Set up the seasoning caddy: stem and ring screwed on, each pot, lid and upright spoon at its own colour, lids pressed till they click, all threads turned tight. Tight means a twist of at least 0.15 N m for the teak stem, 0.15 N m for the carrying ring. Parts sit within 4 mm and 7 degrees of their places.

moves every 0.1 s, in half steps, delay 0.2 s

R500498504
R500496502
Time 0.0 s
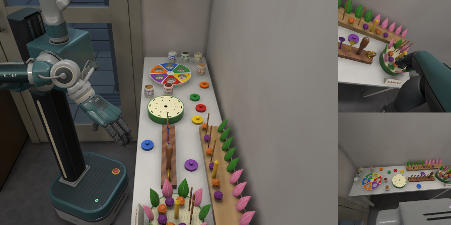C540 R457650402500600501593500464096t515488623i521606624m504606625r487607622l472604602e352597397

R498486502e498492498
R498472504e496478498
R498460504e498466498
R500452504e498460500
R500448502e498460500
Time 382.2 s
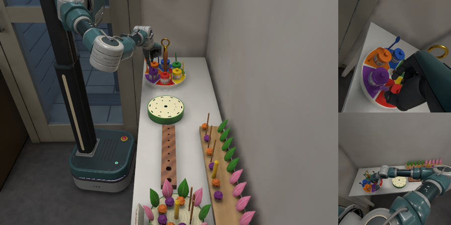C540 R477677558504600501526498597014t515526624i515567625m506543574r490540566l479539559e447612457

R501514502t500504500i500495500
R501528504t500504500
R499532504t500504500i500495500e503510505
R498530501t500504500i500495500
R498518501i500495500
Rt500504500i501495500
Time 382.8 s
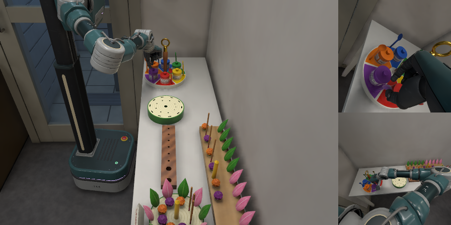C540 R477682558504600501526498597006t515531624i515562626m506543574r490540566l479539559e448615458

Rt500504500i501495500
Rt500504500i501495500
Rt500504500i500495500
Rt500504500i500496499
Rt500503499i500496498m500500499
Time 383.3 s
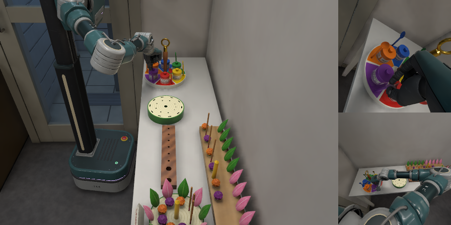C540 R477684558504600501526498596000t515536624i516555626m506543574r490540566l479539559e448615458

Rt501507498i502492497m500500498r500500498l500500498
Rt501511496i502488496m500500497r500500497
Ri502489496m500500497l501500497
Rt502511496i502488495m500500497r500500497
Rm500500497r500500497l501501498
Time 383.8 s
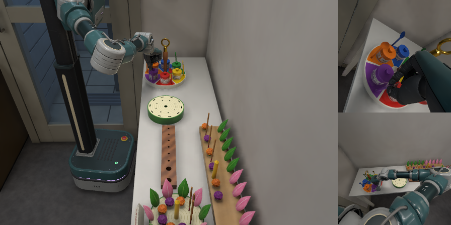C540 R477684558504600501526498596000t515537624i517553626m506544573r490540564l479539558e448615458

Rm500500497r500500497l500500498
Ri501489496m500500497r500500497l500500498
hold
R503500503497500503500m500500497r500501497l500501498
R507500504495500509500
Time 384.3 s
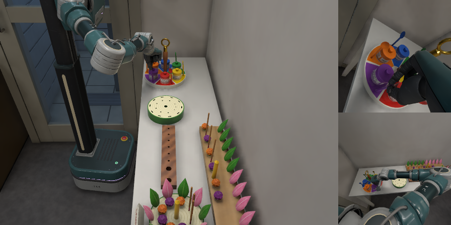C540 R477684558504600501526498596000t515538624i517553625m506544568r490540560l479540555e448615458

R509500507495500511500m500500497l500501498
R509498505495500509500m500501498r499501499
R505498504496500507500
R503498503496500505500
R501500504497500503500m500501499r500501499l500501499
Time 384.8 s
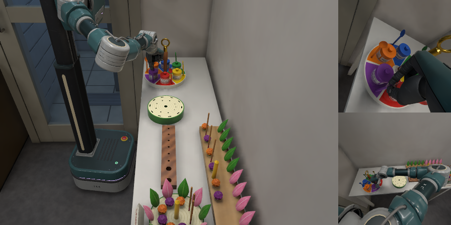C540 R479684559497600497526504596000t515537624i516553625m506544564r490541557l479541552e452614461

R499500504
hold
hold
hold
R498500499
hold
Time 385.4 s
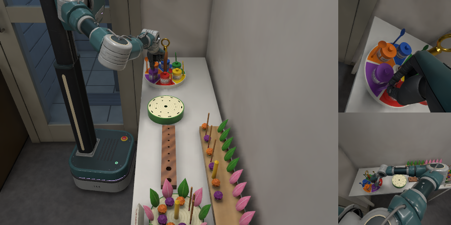C540 R480684559495600496526506596000t515537624i516553625m506546563r490542556l478542551e454613462

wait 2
Rt501506498i501494498
Rt500501500i500499500
Rt500499500i500501500
Rt500498500i500502500
Rt500498500i500502500
Rt500498500i499503500
Rt501492500i499510500m500498503r500500503l500499503
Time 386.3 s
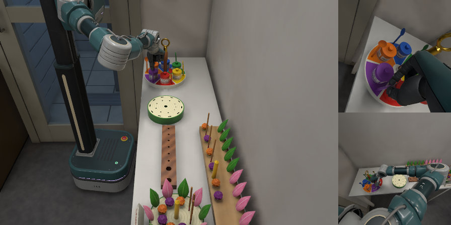C540 R480684559495600496526506596000t515535624i516554626m506546563r490542556l478542551e453613462

Rt501491500i499512500m500499503r500499504
Rt500494500m500500505r500497505l501498506
Rm500500504r500499505l500499503
Rm500498505r500500504l500500503
Rm500498505r500501503l500500502
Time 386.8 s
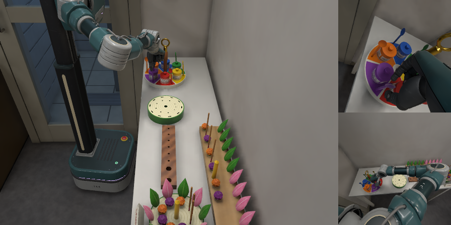C540 R480684559495600496526506596013t515527624i515566626m506544566r490541560l478540554e453613462

Rr500500502
Rr500500502
Rm500501502l501500501
Rr500500501
hold
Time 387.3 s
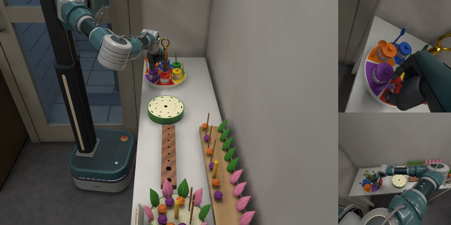C540 R480684559495600496526506596013t515526624i515567626m506542572r490541565l478540558e453613462

R497488503l500499501
R497470503
R499446502
R499424502501502498500
R504410501503506497500e489456488
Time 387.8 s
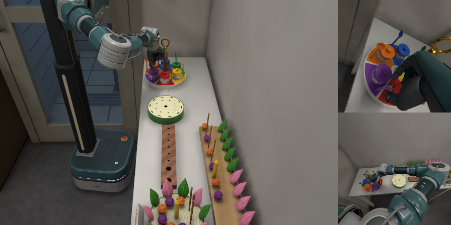C540 R479680559495600496526506596014t515526624i515567626m506543574r490540566l479539560e453612462

R511402499504510495500e485450485
R533418495504510493500
R560452488504510495500
R575498484504512495500
R575540484504512493500
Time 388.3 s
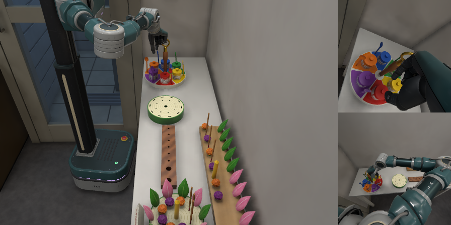C540 R487657557500600499534501594014t515526624i515567626m506543574r490540566l479539560e451601459

R560568486504510493500
R542574491502506494500
R522566496501504496500e506528508
R508552500e505516505
R502532501e503512505
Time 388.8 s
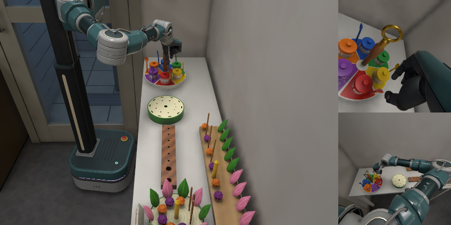C540 R502671554504600502540497591014t515526624i515567626m506543574r490540566l479539560e452607460

hold
hold
hold
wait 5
R499514504t500505500i500494500
R500530506
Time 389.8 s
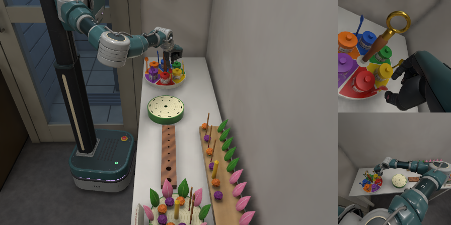C540 R502676554504600502541496591014t515526624i515567626m506543574r490540566l479539560e453610461

R498538506t500505500i500493500
R497532503t500504500i500493500
R498518501t500504500i501493500
R498506501t500504500i501493499
Rt500504500i501493499
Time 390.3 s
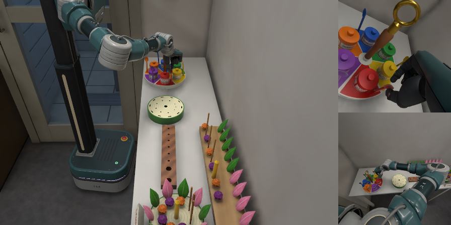C540 R503683554504600502541496591004t515532624i515560626m506543574r490540566l479539560e453613462

Rt500505500
Rt500503500i500499500
Rt501504498i501496498
Rt501508497i502491497m500500497r500500497l500501498
Rt501511496i502487495l501500497
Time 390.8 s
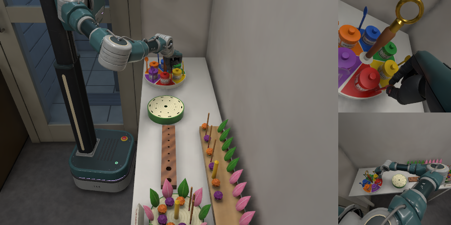C540 R503684554504600502541496591000t515536625i516554626m506543574r490540566l479539560e453614462

Rm500500497r500500497l501501497
Rm500500497r500500497l501501497
Rm500500497r500500497
Rm500500497r500500497l500500498
Rm500500497r500500497l500500498
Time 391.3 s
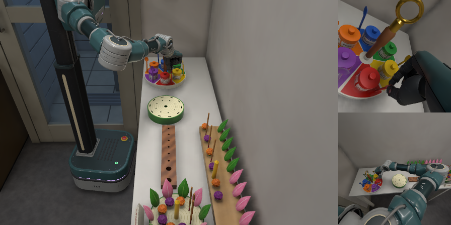C540 R503684554504600502541496591000t515537624i517552625m506543570r490541562l479540556e453614462

hold
R499500504m500500497r500501497l500501498
R503500505496500505500
R507498506493500509500
R509498507493500510500t501511496i502489496m500501498r499501499l500501499
R507500506493500510500
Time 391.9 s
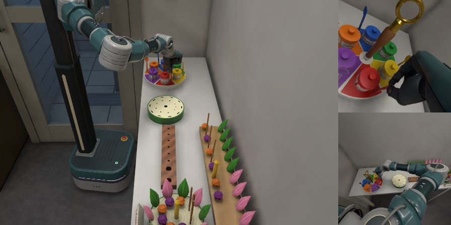C540 R503684554502600501541499591000t515537624i517552625m506544565r490541557l479541552e455613463

R505500504493500509500
R503498503496500505500
R501498504499500504500
hold
hold
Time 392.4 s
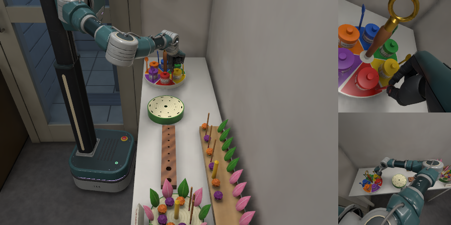C540 R505684555495600496541506591000t515537624i517552625m506545563r490542556l478542551e459612466

hold
Rt501506498i501494498
Rt500501500i500499500
Rt500499500i500501500
Rt500498500i500501500
Rt500498500i500502500
Rt500498500i499503500
Rt500492500i498511500m500500503r500499503l501498502
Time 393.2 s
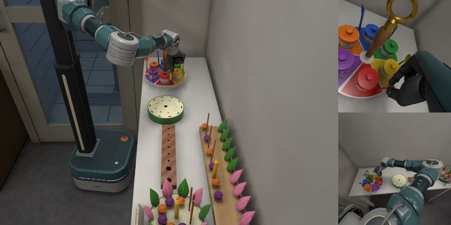C540 R505684555494600496541506591000t515534624i517553626m506545563r490542556l478542551e459612467

Rt501491500i499513500m500499504l500499503
Rt500494500m500499508r501497504l500498505
Rr500499506l500499503
hold
Rm500500502l501500502
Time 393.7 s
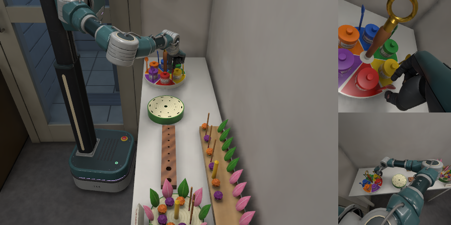C540 R505684555494600496541506591013t515526624i515566626m506543568r490540560l478540555e459612467

Rm500500502r500500502
Rm500500502r500500502
Rm500500502l500500502
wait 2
R498482499t501495500i500505500
R495462496t501492500i500509500
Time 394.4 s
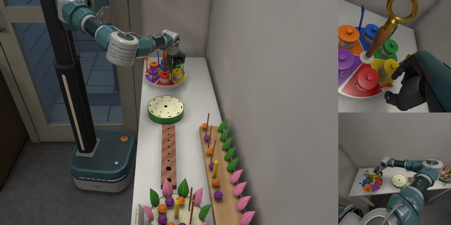C540 R505684555494600496541506591014t514526624i515568626m507543574r490540566l478540559e459612467

R493442488
R488432476e474466474
R484426462t500498500e464458467
R480428453
R481436451
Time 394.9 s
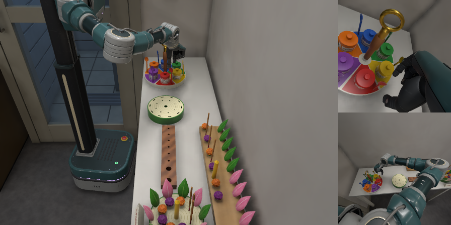C540 R503671551494600496541506591026t515518624i515576626m507543574r490540566l478540559e454605461

R482448453
R486464463
R488476476
R493486490
hold
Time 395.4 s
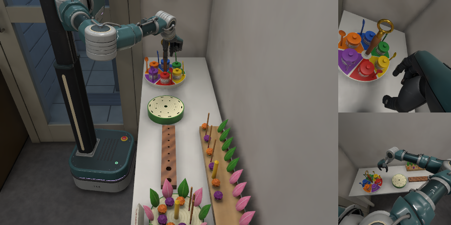C540 R499657539494600496541506591027t515517624i515577626m507543574r490540566l478540559e443600454

hold
hold
hold
hold
hold
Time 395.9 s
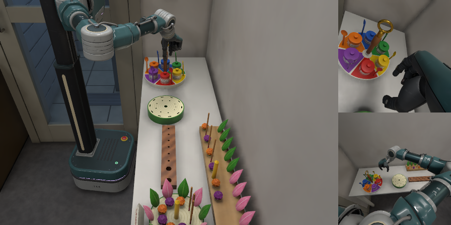C540 R499656538494600496541506591027t515517624i515577626m507543574r490540566l478540559e443600454

hold
hold
hold
hold
hold
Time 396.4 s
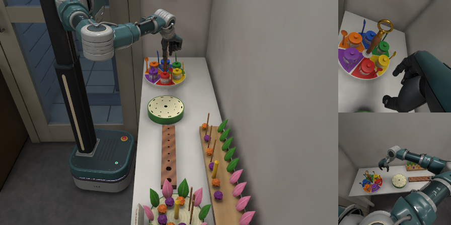C540 R499656538494600496541506591027t515517624i515577626m507543574r490540566l478540559e443600454

done
